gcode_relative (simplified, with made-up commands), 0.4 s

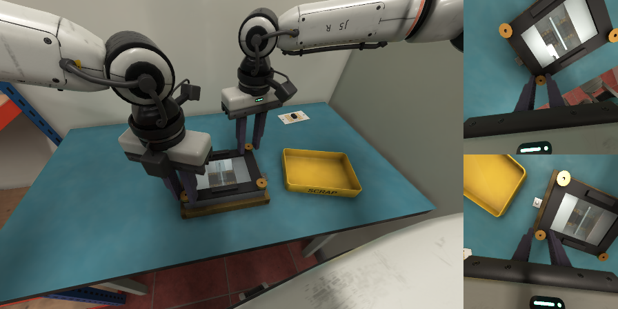R 449 -194 72, 0 0 -100, -4 100 0, 34. L 361 -5 72, -1 0 -100, -57 -82 0, 24. Base. Camera 144 -28 406, 64 -24 -73, -36 -93 0

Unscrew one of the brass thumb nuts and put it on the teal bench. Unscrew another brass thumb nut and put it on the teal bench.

T1 G91 G1 X-1.1 Y-0.4 Z0.1 A0.1 B0.0 C-47.7 S33.7
T2 G91 G1 X-0.1 Y0.3 Z0.1 A0.2 B-0.2 C47.7 S14.4
